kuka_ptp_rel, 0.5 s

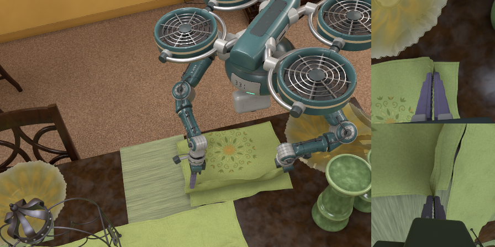R joints 65 12 -90 64 50 -63 -71, 463 -69 77, 37 0 -93, 69 67 27, 3. L joints 17 53 -41 116 61 -99 -2, 199 232 75, -25 -2 -97, 71 67 -19, 3. Torso joints 599. Camera 976 459 1510, -43 -41 -80, -56 82 -12

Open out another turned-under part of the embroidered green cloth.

R: PTP_REL {A1 -7.02, A2 -6.68, A3 -0.86, A4 -16.34, A5 -7.62, A6 18.83, A7 0.71}
R: GRIP(4.2)
L: PTP_REL {A1 0.46, A2 -3.52, A3 -2.45, A4 -14.13, A5 -5.20, A6 8.02, A7 -8.93}
L: GRIP(0.3)
